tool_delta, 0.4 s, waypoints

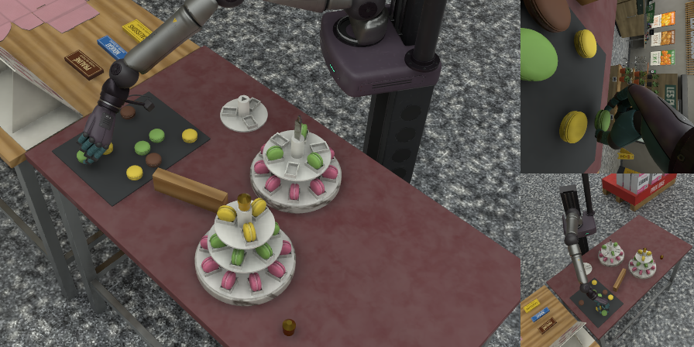R -450 1399 1284, -64 76 -9, 14 0 -99, 23, tips 15 20 124, 16 72 125, 6 44 72, -10 40 64, -21 39 57. Base. Camera 1439, 0 75 66, 100 -1 0

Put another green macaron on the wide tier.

R471538409503520505485t501513497i501487497m500500495r500500496l501501497 B500500500
